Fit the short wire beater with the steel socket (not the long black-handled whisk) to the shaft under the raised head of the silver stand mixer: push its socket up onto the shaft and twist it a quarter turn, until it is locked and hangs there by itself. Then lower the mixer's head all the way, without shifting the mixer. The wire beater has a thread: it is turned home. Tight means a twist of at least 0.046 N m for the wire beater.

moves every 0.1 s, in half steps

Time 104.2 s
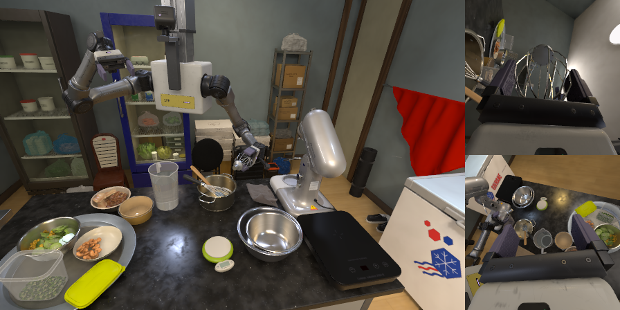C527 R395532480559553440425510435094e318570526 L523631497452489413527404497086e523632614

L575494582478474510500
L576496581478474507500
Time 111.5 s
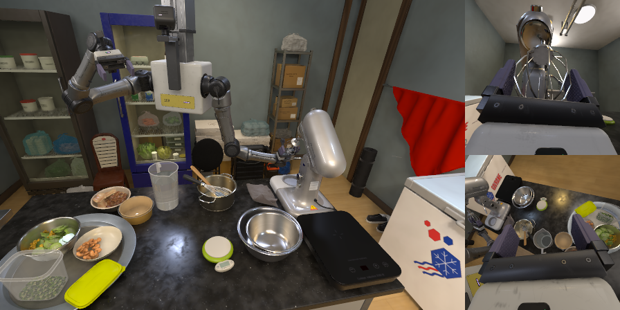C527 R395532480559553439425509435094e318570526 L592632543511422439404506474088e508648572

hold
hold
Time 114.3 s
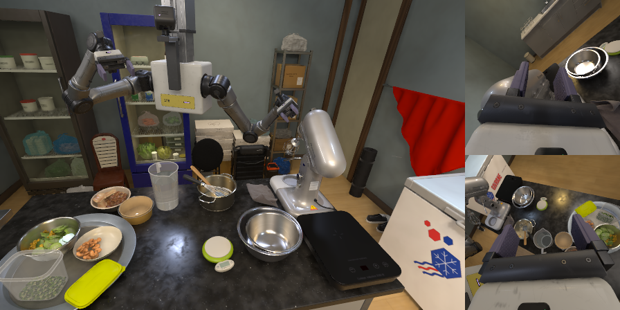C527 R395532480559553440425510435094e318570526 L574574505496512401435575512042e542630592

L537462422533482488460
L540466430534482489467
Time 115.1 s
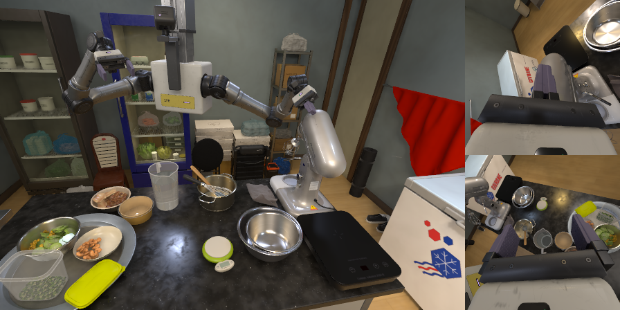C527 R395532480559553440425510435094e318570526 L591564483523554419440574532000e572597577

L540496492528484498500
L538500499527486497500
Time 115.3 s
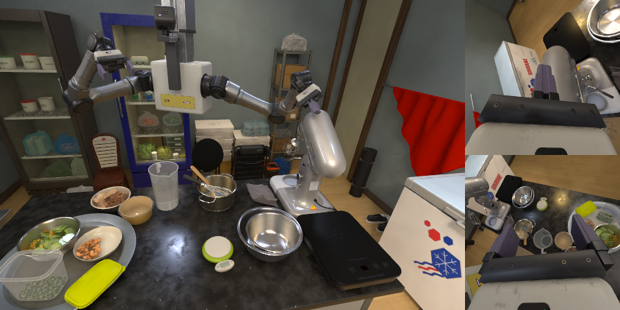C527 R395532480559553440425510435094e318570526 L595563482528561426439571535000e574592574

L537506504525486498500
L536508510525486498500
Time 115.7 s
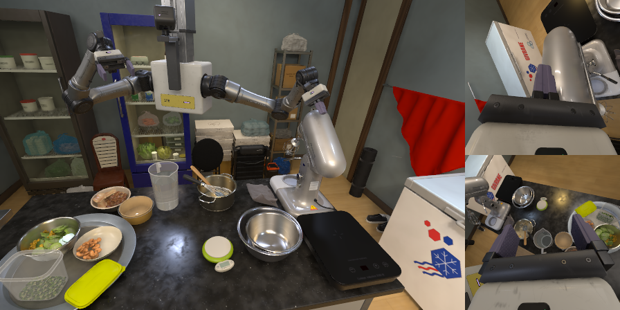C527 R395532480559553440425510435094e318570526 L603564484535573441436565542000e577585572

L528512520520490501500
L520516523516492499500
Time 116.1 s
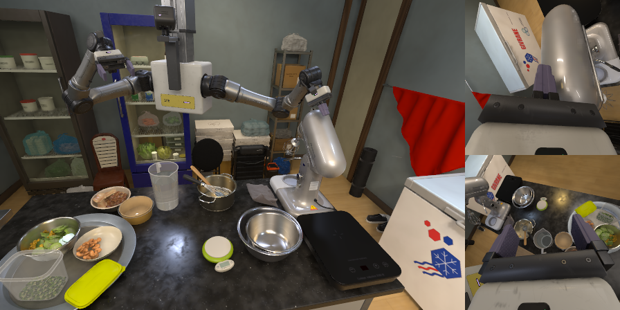C527 R395532480559553440425510435094e318570526 L607567488538579451434560545000e577584573

L494520538
L492510546
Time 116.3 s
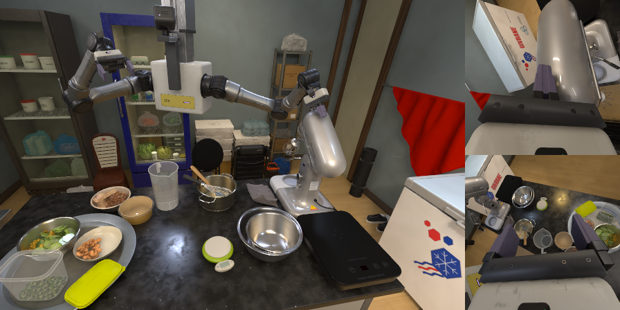C527 R395532480559553440425510435094e318570526 L606570492538579452434560545000e576586576

L490510557
L490514567
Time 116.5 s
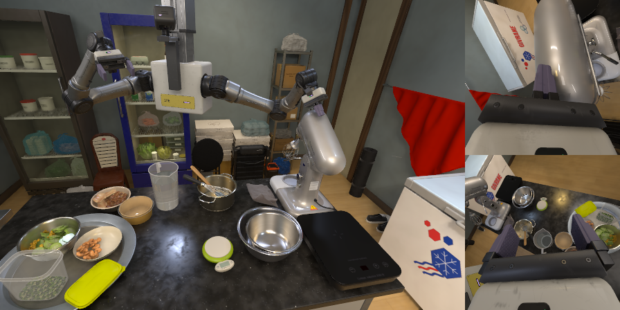C527 R395532480559553440425510435094e318570526 L605571498538579452434560545000e575589579

L490520572
L490524572
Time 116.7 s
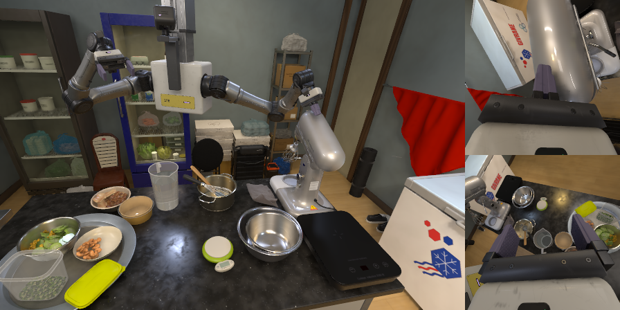C527 R395532480559553440425510435094e318570526 L604572505538579452434560545000e573593584

L491526569
L492530568
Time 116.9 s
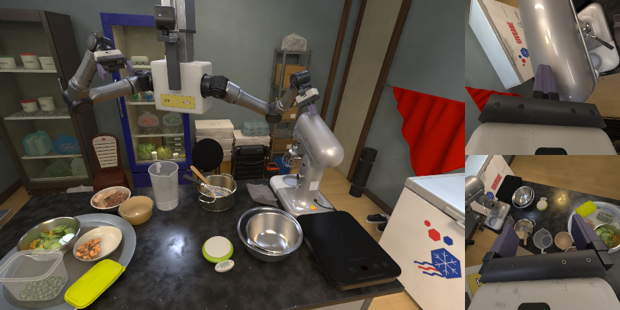C527 R395532480559553440425510435094e318570526 L603574510538579452434560545000e570597589

L493534565
L493536558
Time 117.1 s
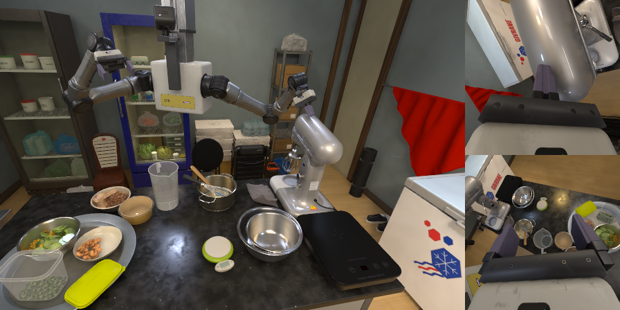C527 R395532480559553440425510435094e318570526 L602578519538579452434560545000e567601595

L495534547
L497530536
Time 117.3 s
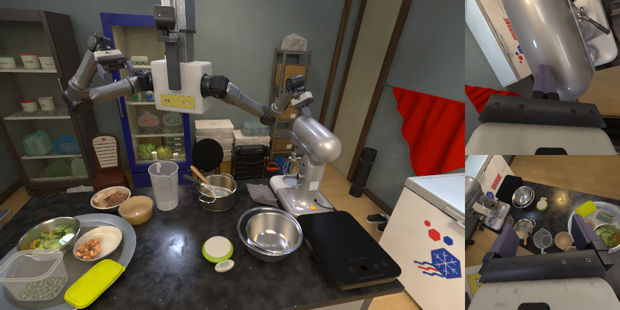C527 R395532480559553440425510435094e318570526 L601581524538579452433560545000e563604599

L498526526
L498520516
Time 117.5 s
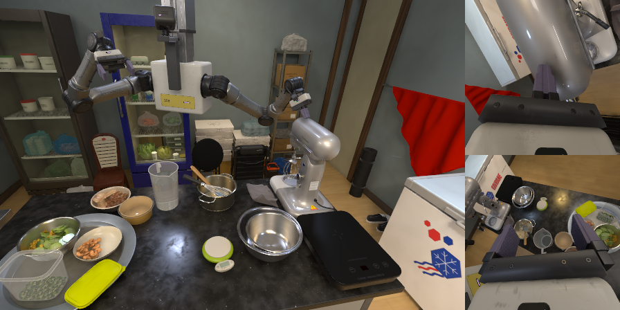C527 R395532480559553440425510435094e318570526 L601584527538579452433560545000e561606602

L502512506
hold
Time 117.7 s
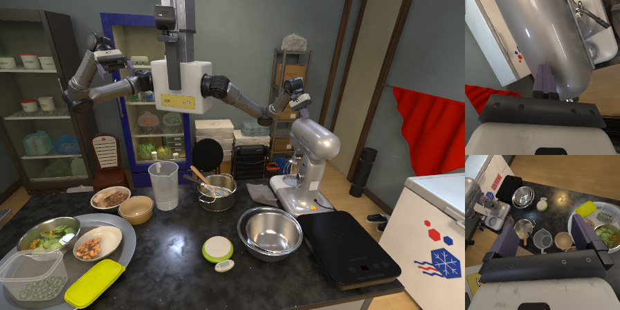C527 R395532480559553439425510435094e318570526 L601584527539578451434560545000e560606602

hold
L501494504
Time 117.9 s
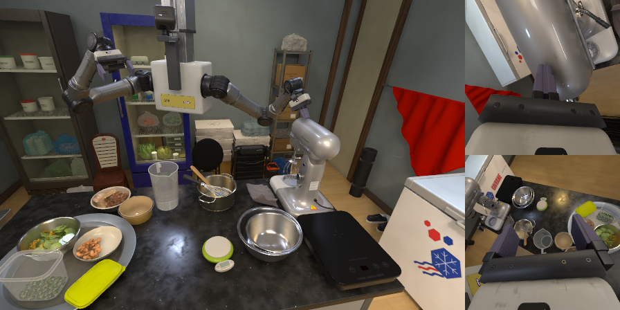C527 R395532480559553439425509435094e318570526 L601584527539578451434560545000e560606602

L501476504501500502540
L498454504495500496540
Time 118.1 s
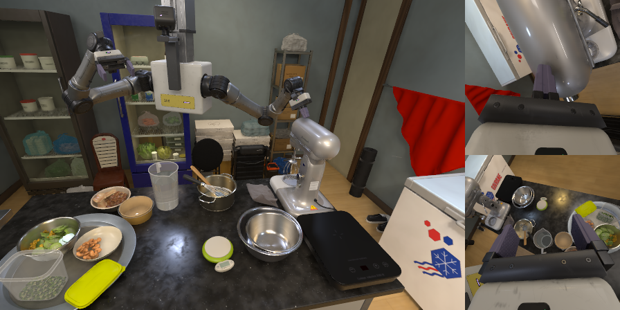C527 R395532480559553440425510435094e318570526 L601583528538579452434560545000e562605602

L498444504490500492540
L494442506489500491540
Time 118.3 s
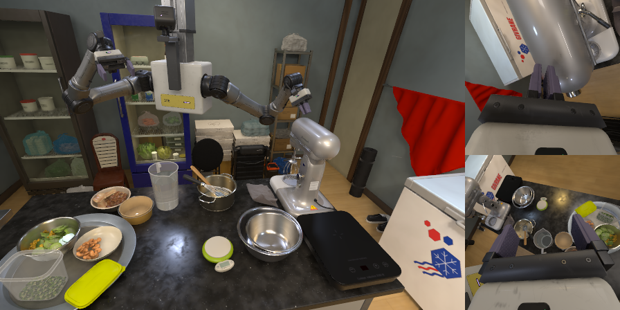C527 R395532480559553440425510435094e318570526 L601576528540576449435563543013e563603601

L493444507488500489540
L492448510486500490540
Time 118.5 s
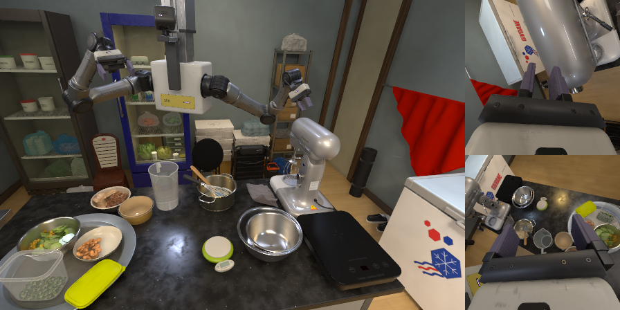C527 R395532480559553440425510435094e318570526 L600570529543572446438567540031e564602600

L491456511486500490540
L491462511489500491540
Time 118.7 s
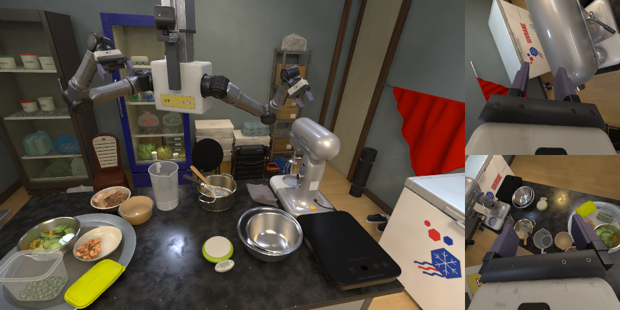C527 R395532480559553440425510435094e318570526 L599566530545569443439570537044e564602600

L491470511490500492540
L492476510491500494536
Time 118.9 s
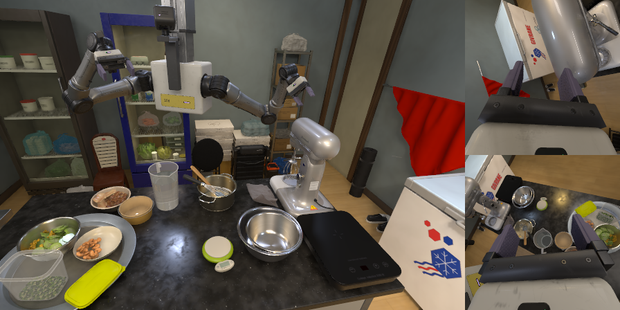C527 R395532480559553440425510435094e318570526 L598562531547565441442574535062e564602600

L494482509495500496500e499494513
L496490505498500497500
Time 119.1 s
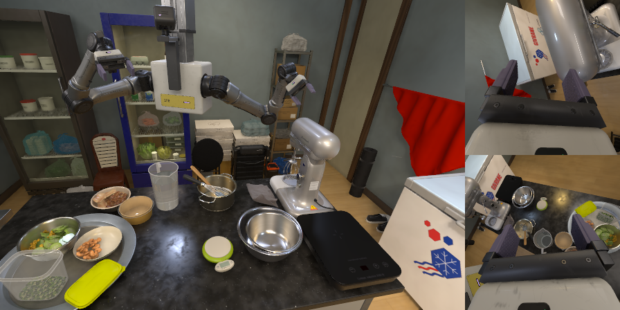C527 R395532480559553440425510435094e318570526 L597560533549562439443576532085e564602600

L498496501
hold
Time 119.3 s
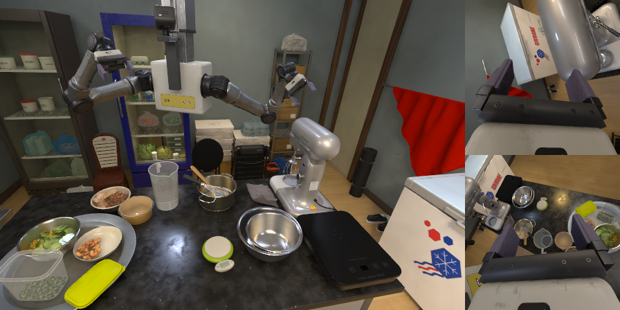C527 R395532480559553440425510435094e318570526 L597559533549562438444577532094e564601601

hold
hold
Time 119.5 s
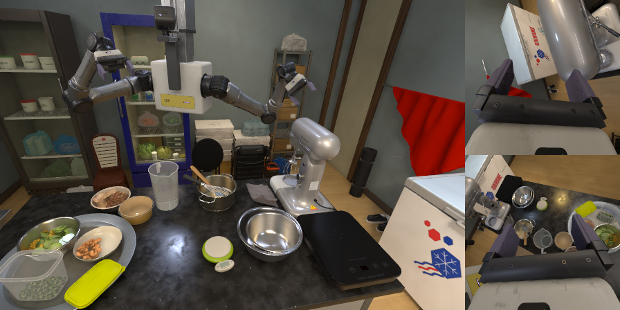C527 R395532480559553440425510435094e318570526 L597559533549562438444577532094e564601601

hold
hold
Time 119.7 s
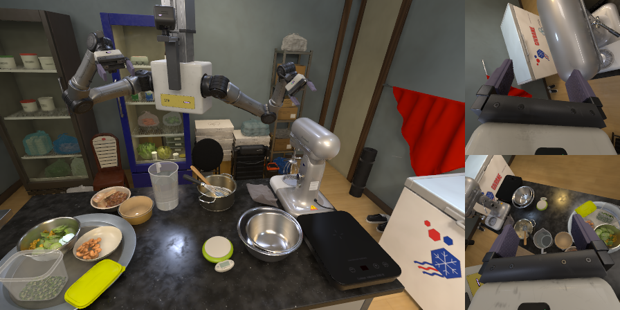C527 R395532480559553440425510435094e318570526 L597559533549562438444577532094e564601601

hold
hold
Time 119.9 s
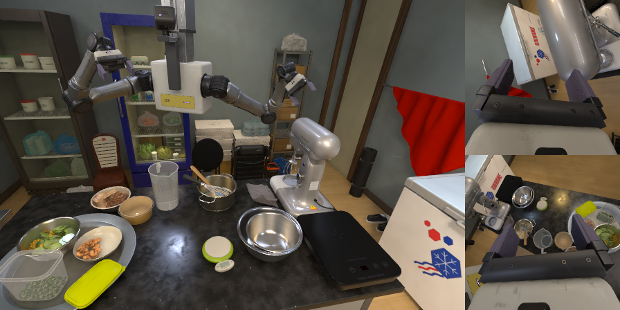C527 R395532480559553440425510435094e318570526 L597559533549562438444577532094e564601601

hold
hold
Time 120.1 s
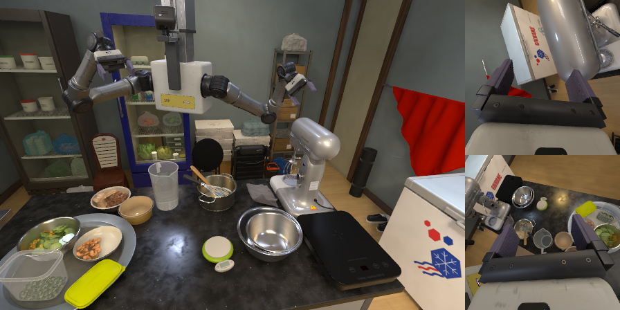C527 R395532480559553440425510435094e318570526 L597559533549562438444577532094e564601601

done
